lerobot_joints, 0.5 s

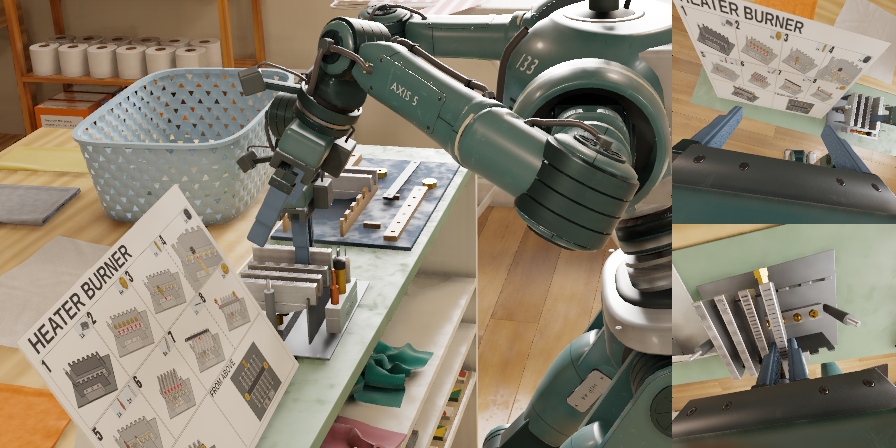R joints 90 15 -98 92 90 -82 81, 441 -5 100, 0 0 -100, -8 -100 0, 11. L joints 0 101 26 129 97 -81 40, 386 336 313, 47 -3 -88, -7 -100 -1, 110. Torso joints 379. Base. Camera 88 1441 792, 19 -90 -40, -98 -18 -5
{"right_j1.pos": 90.0, "right_j2.pos": 14.9, "right_j3.pos": -98.2, "right_j4.pos": 91.7, "right_j5.pos": 89.8, "right_j6.pos": -82.1, "right_j7.pos": 81.2, "right_grip.pos": 10, "left_j1.pos": 0.1, "left_j2.pos": 101.0, "left_j3.pos": 26.3, "left_j4.pos": 128.8, "left_j5.pos": 97.4, "left_j6.pos": -81.3, "left_j7.pos": 39.5, "left_grip.pos": 100, "t1.pos": 379.0, "forward.pos": 0.0, "left.pos": 0.0, "turn_left.pos": 0.0}

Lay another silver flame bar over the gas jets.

{"right_j1.pos": 88.6, "right_j2.pos": 14.7, "right_j3.pos": -98.9, "right_j4.pos": 91.4, "right_j5.pos": 88.4, "right_j6.pos": -80.9, "right_j7.pos": 81.2, "right_grip.pos": 0, "left_j1.pos": 0.1, "left_j2.pos": 101.0, "left_j3.pos": 26.3, "left_j4.pos": 128.8, "left_j5.pos": 97.4, "left_j6.pos": -81.3, "left_j7.pos": 39.5, "left_grip.pos": 100, "t1.pos": 379.0, "forward.pos": 0.0, "left.pos": 0.0, "turn_left.pos": 0.0}
